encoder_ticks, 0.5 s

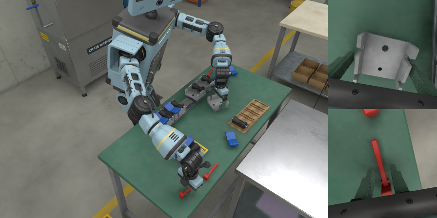R joints 95 59 -105 44 104 -69 -79, 490 -639 21, 0 0 -100, 88 -47 0, 32. L joints 99 5 -105 76 86 -73 -63, 481 -22 30, 0 0 -100, -70 72 0, 110. Torso joints 479. Base. Camera 639 -1271 1150, -27 67 -69, 93 36 -3
3127,2724,857,2547,3230,1264,1149,32,3172,2101,857,2910,3031,1215,1328,110,479,0,0,2048

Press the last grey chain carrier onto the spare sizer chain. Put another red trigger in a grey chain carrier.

3113,2717,861,2536,3234,1273,1143,32,3165,2099,854,2904,3025,1220,1327,110,479,0,0,2048
